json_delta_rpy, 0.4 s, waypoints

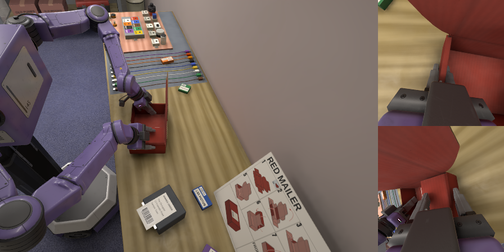R 523 -109 92, 53 36 -77, -7 -88 -47, 60. L 537 108 24, 50 -1 -87, -8 -100 -3, 14. Base. Camera 539 -612 832, 16 60 -79, 98 -15 9

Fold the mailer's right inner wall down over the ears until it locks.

{"right": {"position": {"x": 1.7, "y": 3.8, "z": -20.9}, "rotation": {"roll": -21.6, "pitch": 1.6, "yaw": -0.3}, "grip": 0.56}, "left": {"position": {"x": 3.1, "y": 0.1, "z": -8.4}, "rotation": {"roll": 1.2, "pitch": -2.0, "yaw": -0.1}, "grip": 0.00}}
